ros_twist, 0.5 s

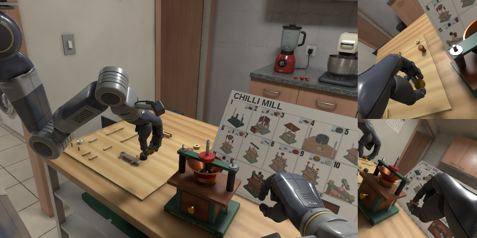R 580 -140 1034, 5 65 -75, 26 72 64, 0, tips 16 35 123, 16 55 124, 6 43 73, -10 41 65, -21 39 59. L 415 150 1019, 1 0 -100, -75 -66 0, 17, tips 16 -29 124, 23 -62 125, 6 -60 125, -10 -43 55, -22 -42 51. Base. Camera 270 -473 1392, 31 86 -40, 94 -33 3

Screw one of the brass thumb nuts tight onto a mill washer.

right_twist: {linear: {x: 0.000, y: 0.000, z: 0.000}, angular: {x: 0.00, y: 0.00, z: 0.00}}
right_gripper: {position: 0.005}
right_thumb: {thumb_x: -0.004, thumb_y: -0.017, thumb_z: 0.007}
right_index: {index_x: -0.004, index_y: 0.026, index_z: 0.007}
right_middle: {middle_x: 0.000, middle_y: -0.001, middle_z: 0.004}
right_ring: {ring_x: 0.000, ring_y: 0.001, ring_z: 0.003}
right_little: {little_x: -0.001, little_y: 0.000, little_z: 0.003}
left_twist: {linear: {x: 0.025, y: -0.028, z: 0.034}, angular: {x: 0.02, y: 0.01, z: 0.15}}
left_gripper: {position: 0.002}
left_thumb: {thumb_x: 0.000, thumb_y: 0.000, thumb_z: 0.000}
left_index: {index_x: 0.000, index_y: 0.000, index_z: 0.000}
left_middle: {middle_x: 0.000, middle_y: 0.000, middle_z: 0.000}
left_ring: {ring_x: 0.000, ring_y: 0.000, ring_z: 0.000}
left_little: {little_x: 0.000, little_y: 0.000, little_z: 0.000}
cmd_vel: {linear: {x: 0.000, y: 0.000}, angular: {z: 0.000}}
